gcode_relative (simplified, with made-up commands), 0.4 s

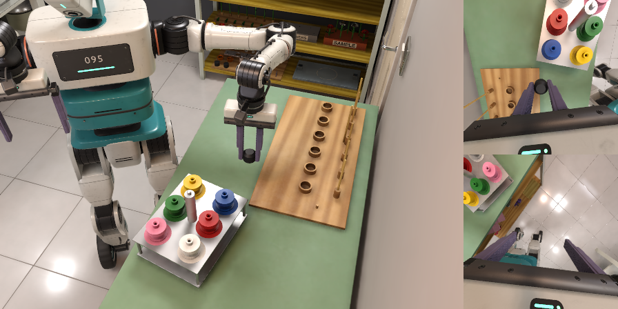R 341 -150 316, 0 0 -100, 0 -100 0, 128. L 423 375 194, 4 -1 -100, -39 -92 -1, 34. Base. Camera 1232 155 1055, -68 14 -72, 21 98 -1

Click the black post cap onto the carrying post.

T2 G91 G1 X43.0 Y-81.5 Z21.8 A-0.2 B-0.3 C4.1 S0.5
